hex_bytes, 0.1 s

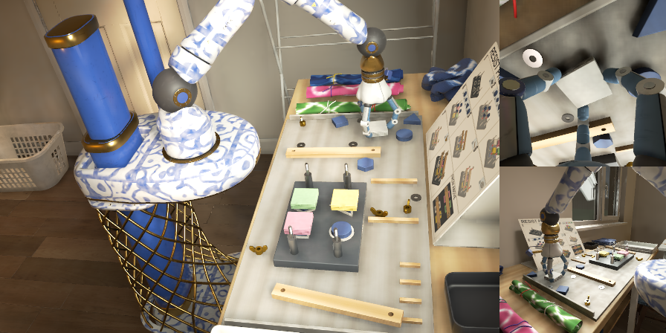R 216 801 1214, 1 100 -1, 40 -1 -92, 62, tips 0 -40 146, 33 19 146, -34 21 146. Base. Camera 830, -11 58 81, 98 18 0

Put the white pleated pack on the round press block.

7ED811789800800800A9C800800800800800800800800800800800800
